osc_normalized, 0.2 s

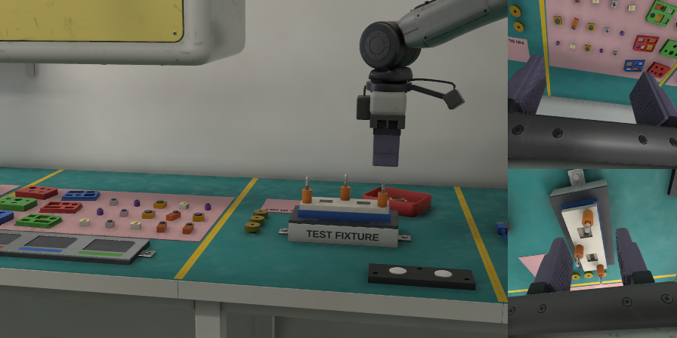R 441 -307 146, 0 0 -100, -100 0 0, 49. L 448 107 295, 0 0 -100, 0 100 0, 94. Base. Camera -658 -294 369, 96 18 -22, 18 -98 0

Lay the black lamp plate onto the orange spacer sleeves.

[-0.179, -0.059, -0.067, 0.000, 0.000, 0.000, -0.33, 0.000, 0.000, 0.000, 0.000, 0.000, 0.000, -1.00, 0.000, 0.000, 0.000]
